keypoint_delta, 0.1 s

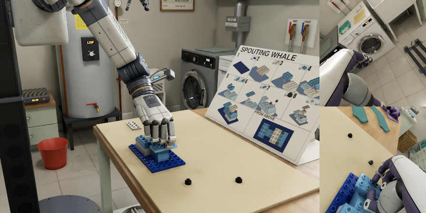R 8 332 679, 8 99 -8, 49 -11 -87, 7, tips 18 32 106, 18 63 109, 6 44 63, -10 43 56, -22 42 50. L -118 -10 1643, 0 100 0, -89 0 -45, 96, tips 15 12 123, 21 -106 124, 4 -106 125, -13 -107 122, -28 -104 102. Base. Camera 390, 0 31 95, 100 0 0

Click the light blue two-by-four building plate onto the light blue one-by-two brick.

R500500500498501503502501495t500499500i500501500m500500500r500500500l500500500 L501500499
